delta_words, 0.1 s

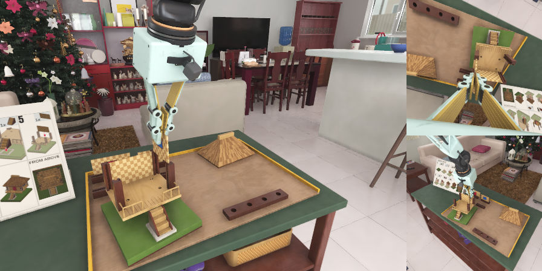R -111 218 533, -22 94 27, -81 -2 -59, 3. Base. Camera 435, 0 39 92, 100 1 0

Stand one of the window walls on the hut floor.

R down 5 close 3 B500500500
